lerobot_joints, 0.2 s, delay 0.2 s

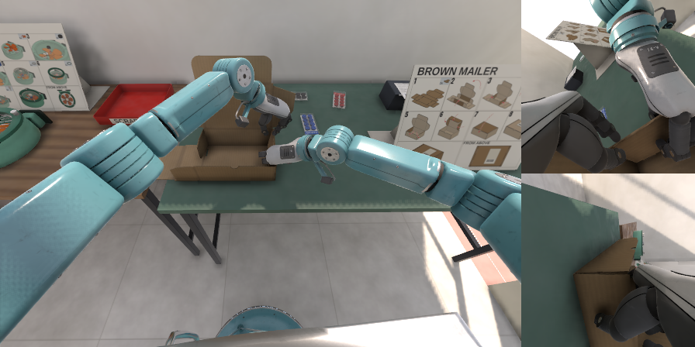R joints 63 39 -71 97 61 -32 -51, 584 -88 37, 64 6 -76, -3 100 5, 10, tips 17 39 122, 22 66 124, 5 63 124. L joints 83 -6 -63 42 74 -60 -46, 634 -87 104, 19 3 -98, -17 99 0, 20, tips 15 -27 125, 21 -51 125, 4 -72 125. Torso joints 249. Base. Camera 166 -7 512, 60 -6 -80, -9 -100 0
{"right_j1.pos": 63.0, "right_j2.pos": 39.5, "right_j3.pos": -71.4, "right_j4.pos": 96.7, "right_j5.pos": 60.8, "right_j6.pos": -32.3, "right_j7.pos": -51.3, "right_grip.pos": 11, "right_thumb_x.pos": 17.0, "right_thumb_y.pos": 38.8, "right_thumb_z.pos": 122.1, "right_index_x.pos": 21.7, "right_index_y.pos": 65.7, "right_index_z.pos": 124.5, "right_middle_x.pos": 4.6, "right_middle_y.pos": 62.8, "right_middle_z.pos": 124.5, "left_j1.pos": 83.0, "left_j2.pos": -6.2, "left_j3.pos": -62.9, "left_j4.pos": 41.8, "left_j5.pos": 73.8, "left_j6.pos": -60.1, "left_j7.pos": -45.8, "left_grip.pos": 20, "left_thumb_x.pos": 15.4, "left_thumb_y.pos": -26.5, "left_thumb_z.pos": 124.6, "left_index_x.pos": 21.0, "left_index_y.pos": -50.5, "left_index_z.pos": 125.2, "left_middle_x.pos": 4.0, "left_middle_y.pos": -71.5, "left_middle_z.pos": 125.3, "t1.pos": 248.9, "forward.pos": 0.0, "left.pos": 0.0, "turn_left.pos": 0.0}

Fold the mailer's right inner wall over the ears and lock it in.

{"right_j1.pos": 62.9, "right_j2.pos": 39.5, "right_j3.pos": -71.4, "right_j4.pos": 96.7, "right_j5.pos": 60.9, "right_j6.pos": -32.0, "right_j7.pos": -51.4, "right_grip.pos": 0, "right_thumb_x.pos": 20.7, "right_thumb_y.pos": 57.8, "right_thumb_z.pos": 114.1, "right_index_x.pos": 20.7, "right_index_y.pos": 51.2, "right_index_z.pos": 119.5, "right_middle_x.pos": 4.4, "right_middle_y.pos": 51.4, "right_middle_z.pos": 119.0, "left_j1.pos": 83.0, "left_j2.pos": -6.2, "left_j3.pos": -62.9, "left_j4.pos": 41.9, "left_j5.pos": 73.8, "left_j6.pos": -60.0, "left_j7.pos": -45.7, "left_grip.pos": 7, "left_thumb_x.pos": 15.5, "left_thumb_y.pos": -36.1, "left_thumb_z.pos": 124.7, "left_index_x.pos": 21.0, "left_index_y.pos": -50.5, "left_index_z.pos": 125.2, "left_middle_x.pos": 4.0, "left_middle_y.pos": -63.4, "left_middle_z.pos": 125.3, "t1.pos": 248.9, "forward.pos": 0.1, "left.pos": 0.1, "turn_left.pos": 0.0}
